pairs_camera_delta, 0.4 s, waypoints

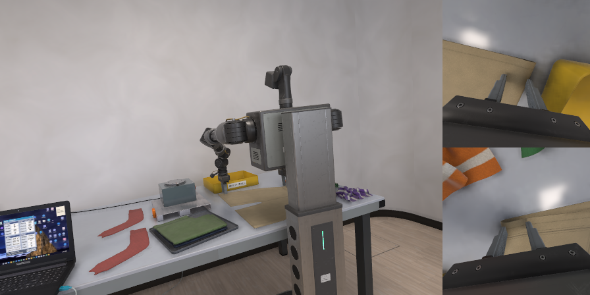R 454 261 1809, 11 99 12, 29 8 -95, 40. L 25 309 1810, 11 99 12, -29 -8 95, 40. Base. Camera 545, -11 -99 -12

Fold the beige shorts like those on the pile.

R: position x=+1 y=+9 z=+0 | L: position x=+2 y=+10 z=+1 rotation rx=+0.0 ry=+0.0 rz=+0.1 | base forward=+0 left=+0 turn_left=+0.0
